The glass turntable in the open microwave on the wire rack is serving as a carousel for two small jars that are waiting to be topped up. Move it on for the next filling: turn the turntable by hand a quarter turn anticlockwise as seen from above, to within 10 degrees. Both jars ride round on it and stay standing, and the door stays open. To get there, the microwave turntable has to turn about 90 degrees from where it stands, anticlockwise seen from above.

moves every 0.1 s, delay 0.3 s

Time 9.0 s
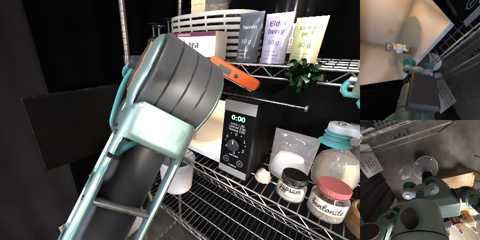C523 R549523293500600501573500432040e564498220 L504574395556548567495583445040e496507304

hold
hold
hold
hold
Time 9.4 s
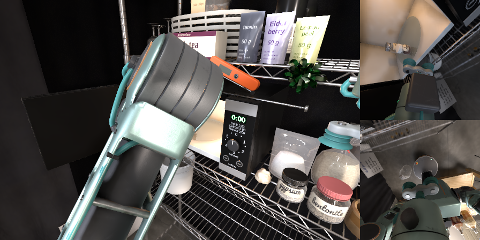C523 R549523293500600501573500432040e564498220 L504574395556548567495583445040e496507304

hold
hold
hold
hold
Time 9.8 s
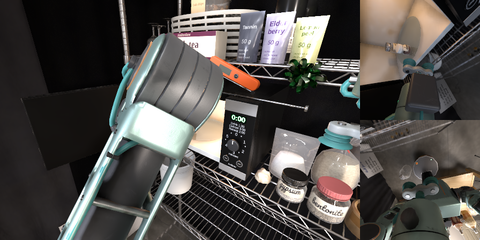C523 R549523293500600501573500432040e564498220 L504574395556548567495583445040e496507304

done
